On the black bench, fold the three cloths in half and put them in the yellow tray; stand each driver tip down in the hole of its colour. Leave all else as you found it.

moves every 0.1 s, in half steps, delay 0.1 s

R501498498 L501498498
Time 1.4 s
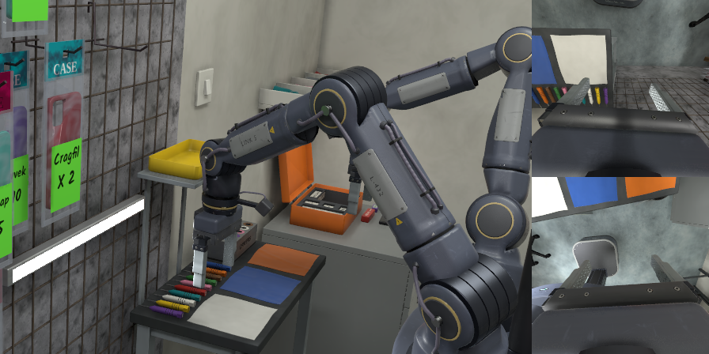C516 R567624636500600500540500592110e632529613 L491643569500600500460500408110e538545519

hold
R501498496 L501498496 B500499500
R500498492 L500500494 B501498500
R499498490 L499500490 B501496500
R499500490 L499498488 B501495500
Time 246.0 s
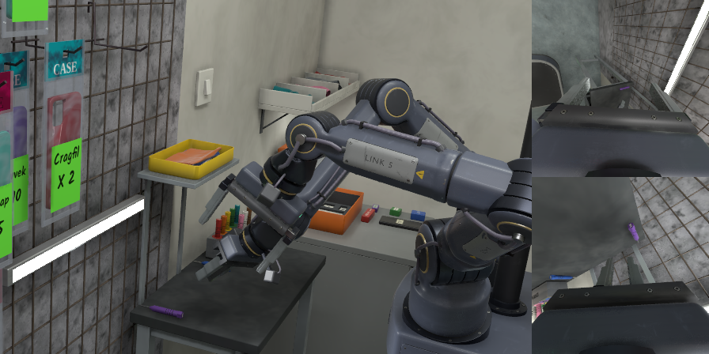C516 R484658596433571524443471423024e568560615 L499608521455587521418450528110e594563470

R482528472521476494500
R475538476521476492500
R472540483519480493500
R473538487515484496500
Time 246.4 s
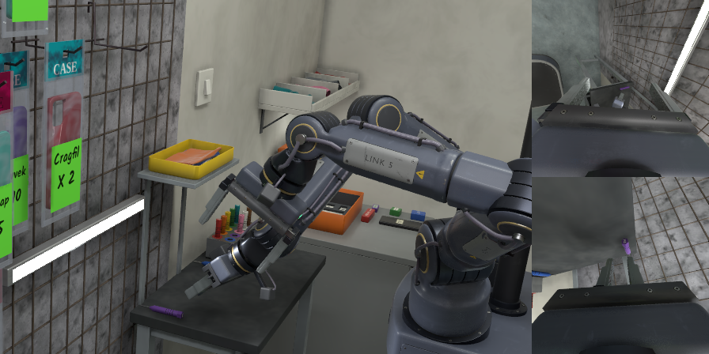C516 R479665590433571524456488411024e565568611 L499608521455587521418450528110e594563470

R479530491512488497500
R488520495508492498500
R496508499
R500502500500498500500
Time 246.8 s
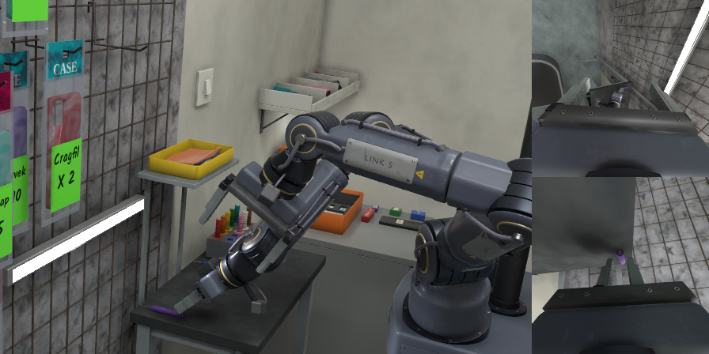C516 R475672589433571524463497407024e561576608 L499608521455587521418450528110e594563470

hold
hold
R502498501502498499500
R501500502
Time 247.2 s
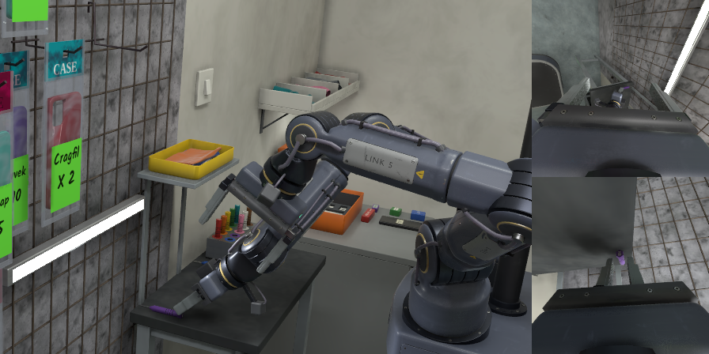C516 R475672589433571524464497407024e561577608 L499608521455587521418450528110e594563470

R495504504504496499500
R493508504504494499500
R491510505502496499500
R491510505
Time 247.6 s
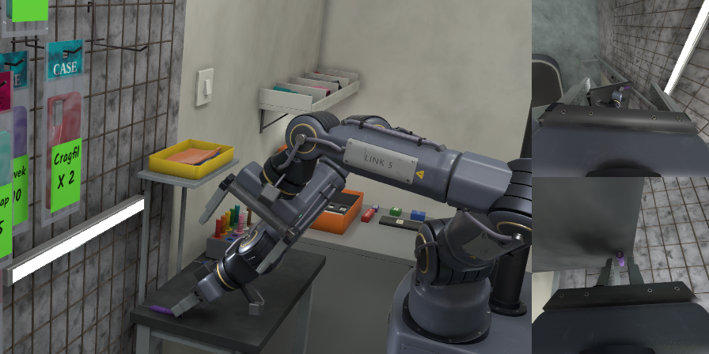C516 R473673589433571523467500406024e560578609 L499608521455587521418450528110e594563470

R493508504
R495506504
hold
hold
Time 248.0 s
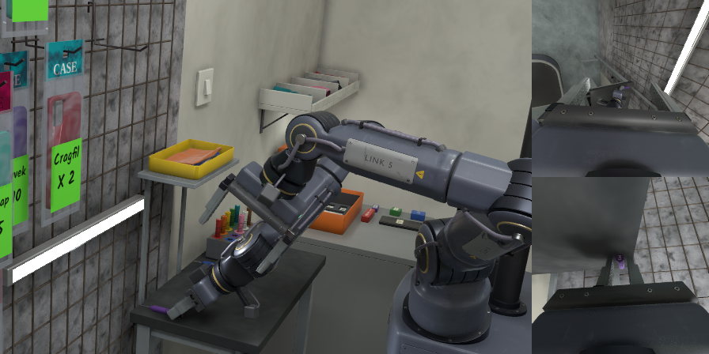C516 R472675590433571523467500406024e559581609 L499608521455587521418450528110e594563470

R502496499500500500497
hold
R501498502
hold
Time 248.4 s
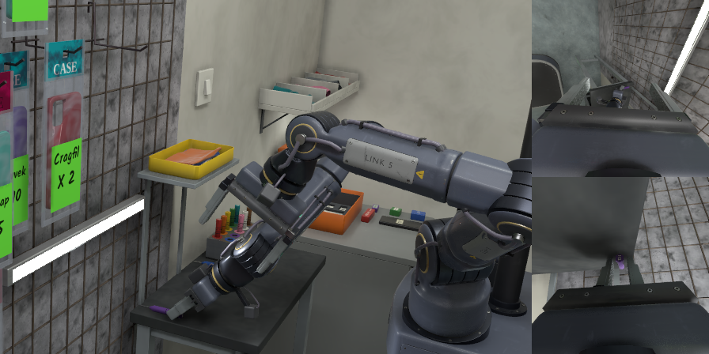C516 R471675590433571523467500406024e559581609 L499608521455587521418450528110e594563470

R502498501500500500497
hold
R502498499500500500497
hold
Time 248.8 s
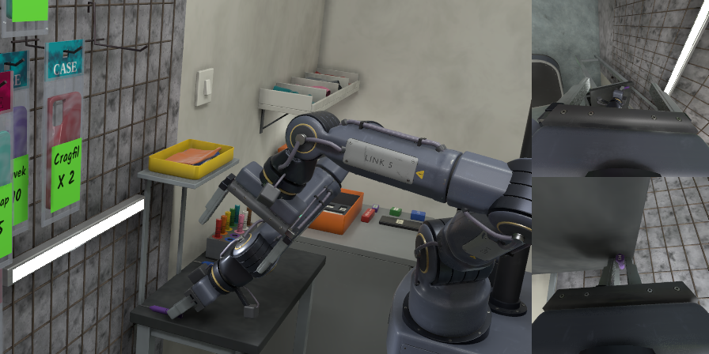C516 R471675590433571523467500406016e559581609 L499608521455587521418450528110e594563470

R502498501501500502497
hold
R504498501500500500497
hold
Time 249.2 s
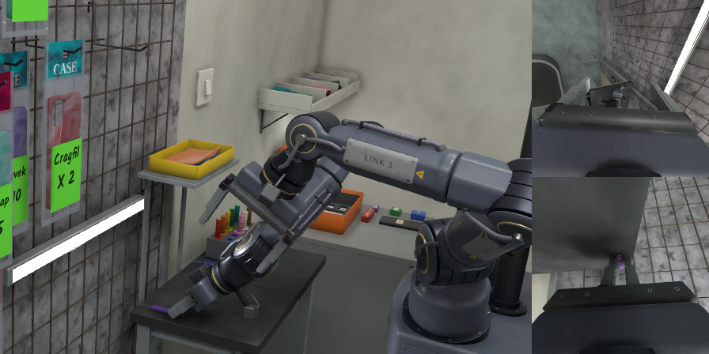C516 R471675590433570523467500406015e559581609 L499608521455587521418450528110e594563470

R502498501500500500497
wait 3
R504486499
R508474498
R512462497498502501500
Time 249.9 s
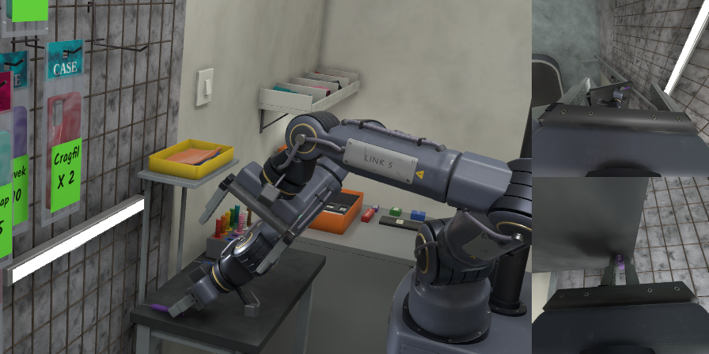C516 R472674590433571523467500406014e559581609 L499608521455587521418450528110e594563470

R516458498494504502500
R519458503487512506500
R524462510479522508500
R527468515477526508500
